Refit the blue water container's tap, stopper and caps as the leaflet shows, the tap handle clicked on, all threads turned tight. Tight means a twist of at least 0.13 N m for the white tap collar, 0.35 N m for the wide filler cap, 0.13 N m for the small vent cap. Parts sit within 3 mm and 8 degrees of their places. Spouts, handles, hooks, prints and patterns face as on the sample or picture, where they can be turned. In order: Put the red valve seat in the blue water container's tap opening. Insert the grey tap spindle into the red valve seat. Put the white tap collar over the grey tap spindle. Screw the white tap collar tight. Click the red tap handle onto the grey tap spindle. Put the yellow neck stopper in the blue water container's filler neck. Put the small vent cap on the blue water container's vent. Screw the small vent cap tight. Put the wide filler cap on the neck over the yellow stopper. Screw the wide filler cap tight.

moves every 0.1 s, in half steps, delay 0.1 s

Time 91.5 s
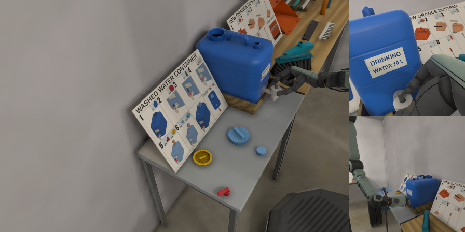C546 R592712487419558489475483595018t519529648i520581650m508553576r486550568e640629404

Rr500501499
hold
R500500500500502502500
R500500500500510502500
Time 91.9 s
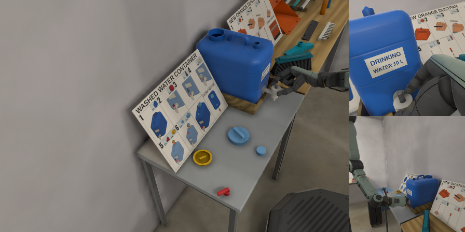C546 R592712487419558489475483595018t520529648i520581650m508554576r486551567e640629404

R498500498502522502500
R497498493502536502500
R497498493502544502500
R497498493502542502500
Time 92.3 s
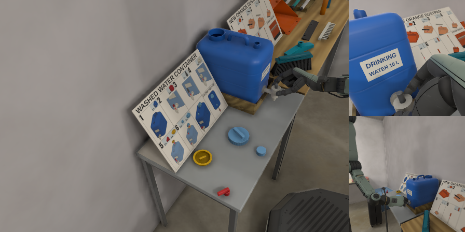C546 R592712487418557505494483598019t520529648i520580650m508554576r486551567e638630395

R497500493502536500500
R497500495502530500500
R498500498502524500500
R498498498502516500500
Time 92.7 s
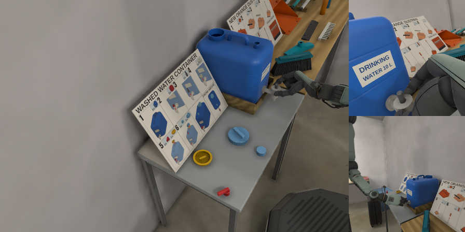C546 R592712486422557525519483597019t520529648i520580650m508554576r486551567e639629382

R498498500500510500500
R498500500500506502500
hold
hold
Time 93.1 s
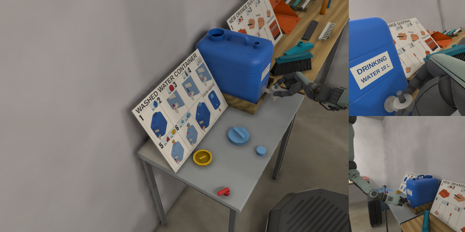C546 R592712486423556530525484595019t520529648i520580650m508554576r486551567e640629379

Rt502523494i503478493
Rt501510498i502490498
Rt500499500i500500501
Ri500501500
hold
Rt501500500i500500499
Rt500499500i500501500
Rt500495500i499506500m500499502r500499502
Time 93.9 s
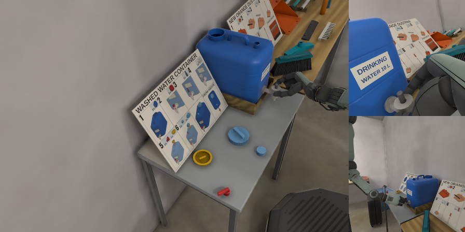C546 R592712486423556530525483595022t519527648i520583650m508554576r486551567e640629379

Rt500494500i500508500m500499507r500499506
Rt500496500i500505500m500498509r500498509
Rt500499500m500499508r500498508
R500498502500498500500t500501500m499500506r500499506
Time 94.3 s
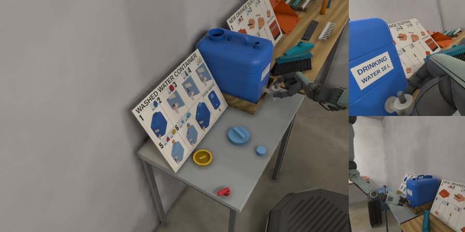C546 R592712486423556530525483595030t519521648i520590650m508552582r486550573e640629380

R502500502500492498500m499501504
R502500502500486498500m500501503r500500502
R502500502500480500500
R501500506500472500500
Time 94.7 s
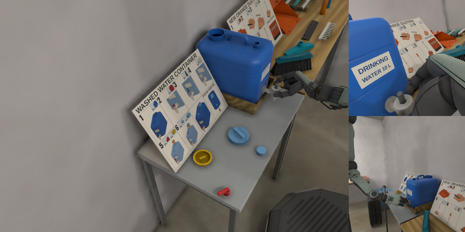C546 R592712486422557526520483596029t519522648i520590650m508552588r486549579e639629381

R500500508500464500500
R500500508500454498500
R500500510499444494500
R498498510501440486500
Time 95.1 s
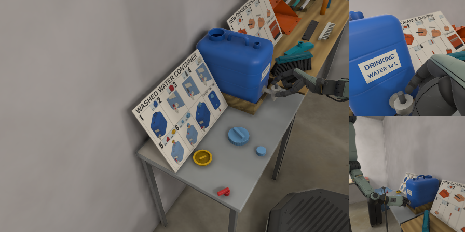C546 R592712487418557505494482598029t519522648i520590650m508553589r486548579e638630393

R496496509506440479500
R494494507512442474500
R493492505518444471500
R491492504522446472500
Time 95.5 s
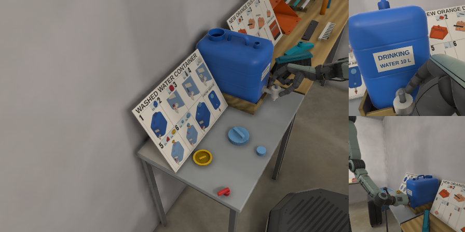C546 R592712487432568474450482585029t519522648i520590650m508553589r486548579e641628412

R489494504523446476500
R491496502518454483500t500504500i500496500
R496498501512468490500i500495500
R498498502507484497500t500504500i500495500
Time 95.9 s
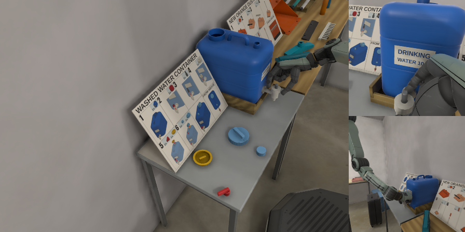C546 R591712487458583464419483556028t520523648i520589650m508553589r486548579e639626422

R500498500502494500500t500503500i500495500
Rt500503500i500495500
Rt500503500i500499500
R500500500498506502500t500501500i500497499
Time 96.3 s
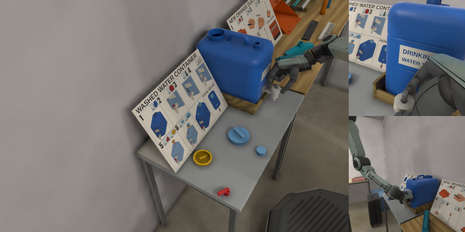C546 R591712487462585464414483549021t520527649i520583650m508553589r486548579e639625425

R500500500495516503500t501510498i502488497m500500498r500500498
R502502498490528508500t501519495i503479494m500500496r500500496
R506502499483540513500t502525493i504476493
R507504497479548520500m500500496r500500496
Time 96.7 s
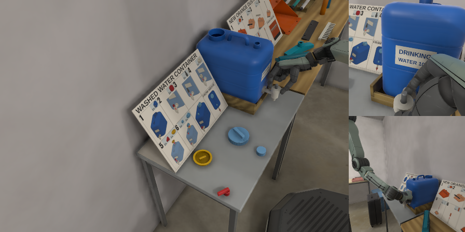C546 R591712487453581465424483563019t519529648i520581650m508553586r486549577e640627419

R509504498478550526500i504476493m500500496r500500497
R507504497482550529500m500500496r500501497
R507504497486548528500t504523494i503475492m500500496r500501497
R505504495492540521500
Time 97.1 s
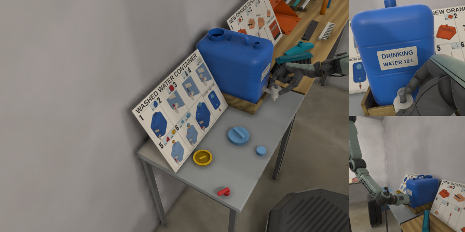C546 R592712487430567474451483586018t518529648i521581650m508553582r486549573e641628413

R501502496497530514500m500500496r500501497
R498500498499518506500
hold
Ri504478493m500501498r500501498
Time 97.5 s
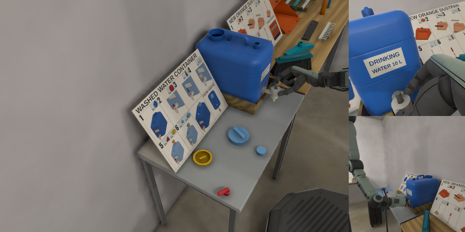C546 R592712487419558488474484595018t518529648i520579649m508553577r486550569e640629405

hold
Rt505526493
R496500501502506502500t505528492i503476492
R496500501502516502500t506528492
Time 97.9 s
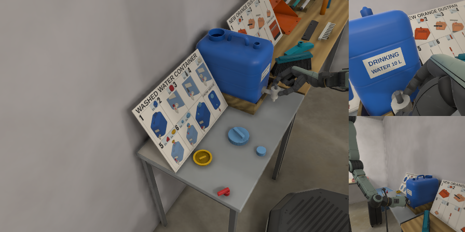C546 R592712487419558488474484595018t518529648i521579650m508554576r486551568e640629404

R494500499502530502500
R493500496504542503500
R491500494504544501500
R488498498502540500500t504528492i504477492
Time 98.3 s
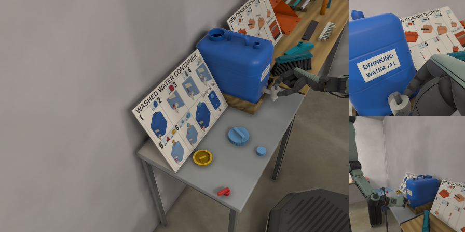C546 R593712486418556504494484598018t518528648i521577649m508554575r486551568e638630393

R486500499502534500500
R487500501504528501500
R489500504504520501500
R489500506502514500500
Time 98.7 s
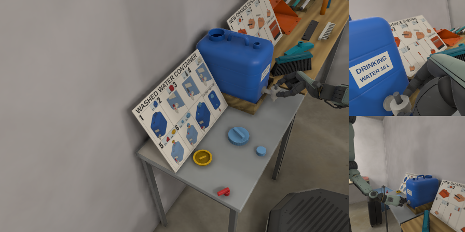C546 R593712485422556526521484597016t515530647i521577649m508554575r486551568e639629380

R489500506502508498500
hold
hold
Rt504516497i502483495
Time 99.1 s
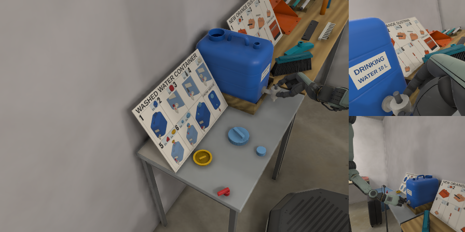C546 R593712485423557529525484596016t515531647i521578650m508554575r486551568e640629378

Rt501504499i501496499
Rt500499500i500501500
hold
Rt501500500
Ri500500499
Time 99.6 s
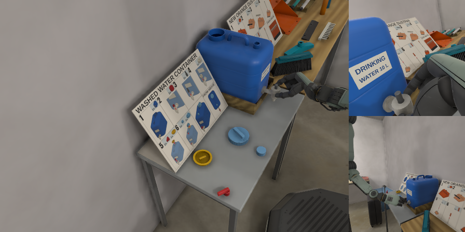C546 R592713486423557530525484595021t513527647i520581650m508554575r486551568e640629379

Rt502498500i500503500
Rt504494501i500509500m500499505r500498504
Rt505493501i499510500m500499507r500497507
Rt504495501i499505500m500501508r500497508
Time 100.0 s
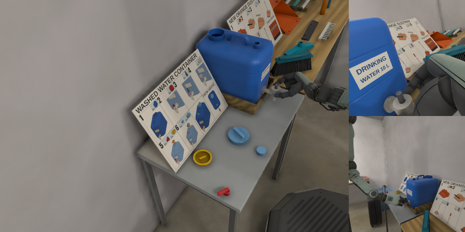C546 R592712486423557530525483595027t516523647i520587650m508553578r486550570e640629379

Rt502499501m500500507r500499507
R500498502502494500500t501502501m500500506r500500505
R500498502502490500500m500499505
R500500502500484500500m499500502
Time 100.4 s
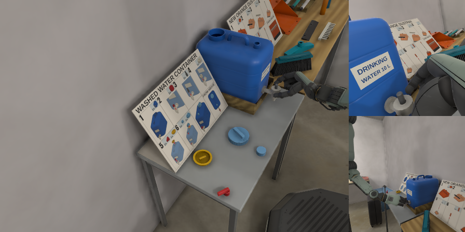C546 R592712486422556528522482596030t519522649i519590650m508553588r486548579e640629381

R500502502498476500500m499500501
R501500506500470500500
R501500506500462500500m500500501
R499502506498454500500r500500501
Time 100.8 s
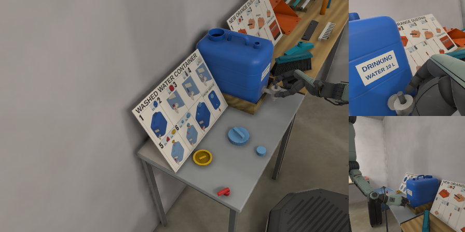C546 R591712486418556510500482598030t519522649i519590650m508552589r486548579e638630390

R498502508498448500500
R498500508500448500500
R498500508500452500500t500501500
R499498506500460498500t500505500i500496500
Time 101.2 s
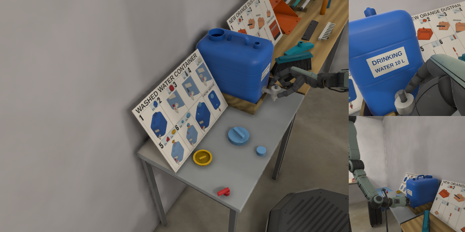C546 R591713486420556480464482592029t519522649i519590650m508552590r486548580e641628413

R499498504500468498500i500495500
R498498502498480500500t500505500
Rt500505500i500495500
Ri500495500
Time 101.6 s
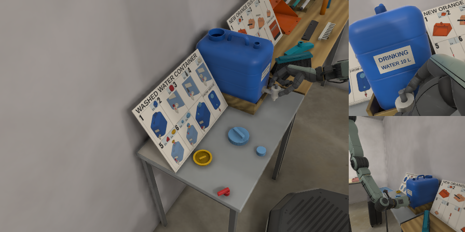C546 R591712486424556467451483585021t519528649i520585650m508552590r486548580e643624426

Rt500501500i500495500
R500500498502508500500t501507498i501493498m500500499r500500499
R500502498502520500500t502519495i503482495m500500496r500500497
R501500494500532500500t503530490i505473491r500500496
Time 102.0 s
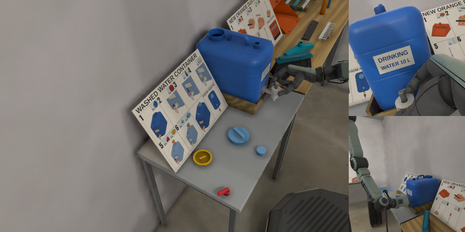C546 R591712486423556471454483587019t519529649i520583650m508552589r486548579e643625424

R502498492500542500500t502529491i504472491m500500496r500500496
R502498492502546500500t503528491m500500496r500500496
R501498494502540500500i504471491m500500496r500500497
R503500496500530500500i505472491m500500496r500501497
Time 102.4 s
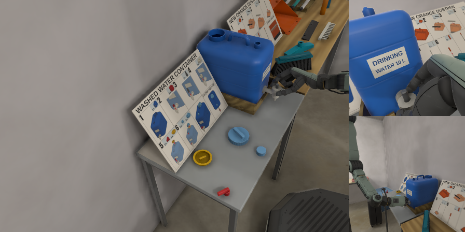C546 R591712485418557496484483597014t519534647i520582650m508553583r486548574e639630398

R504500501502516502500i505471490m500500496r500501497
R508498500502506502500
R508498502t502524492m500500497r500501497
hold
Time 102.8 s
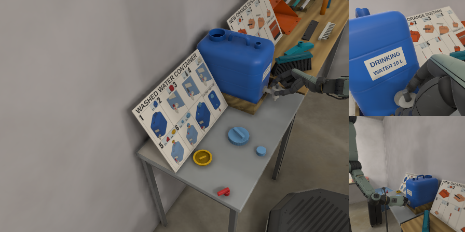C546 R590713486418557501490483598012t521535647i521581650m508553579r486549571e638630394

Rt502523493i503474491m500501498r500501498
Rt501511497i501487497m500501500r501500500
Rt500500499i501500500m500500501r500499501
Rt500499500i501500500
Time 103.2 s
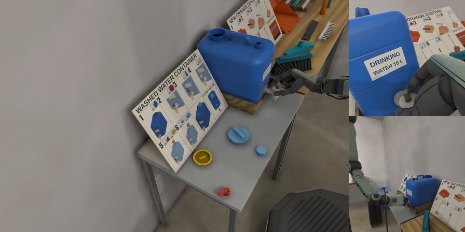C546 R590713486417556502491483598014t521534647i521581650m508553577r487550569e638630394

Ri500500499
Rt499500500i499499499r500500501
Rt499500500i499500500
Rt499496500i500503500m500500502r500500501
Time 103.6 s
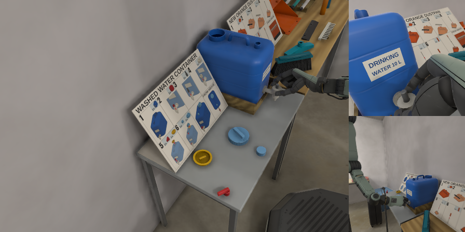C546 R591712486417556502491483598018t521531648i521584650m508553578r486549570e638630394

Rt498491500i499507500m500499506r500499505
Rt498489501i499508500m500500507r500499507
Rt499494501i499504500m500500507r500500507
Ri499500500m500500505r500500504
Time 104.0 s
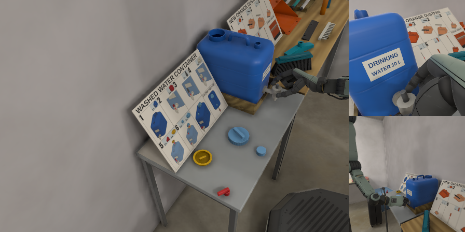C546 R591712486417556502491483598032t519521649i520592650m508552585r486548577e638630394

Rt500501500m500500504r500500502
Rr500500501
hold
R500492500
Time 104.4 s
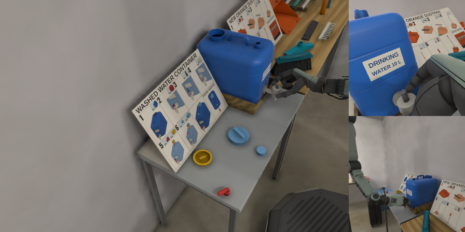C546 R591712486417556502491483598031t519521649i519591650m508552589r486548579e638630394

R500480500
R499458494498496500500t500504500i500496500
R497434483496488499500t500507500i500493500
R492430470492478498500t500510500i501490500
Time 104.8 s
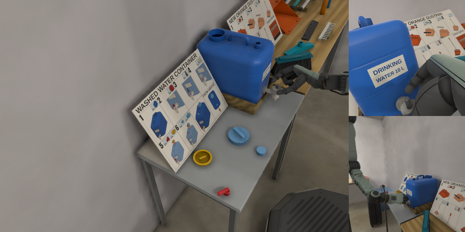C546 R591703484418557498487484598026t519525649i519588650m508552589r486548579e638630387

R482442451486464497500t500503500i500497500
R472464437481456494500t501512497i502487497m500500498r500500498
R463484431480454490500t500501500i500498500m500500501r500500501
R450502426480454486500m500500501r500500501
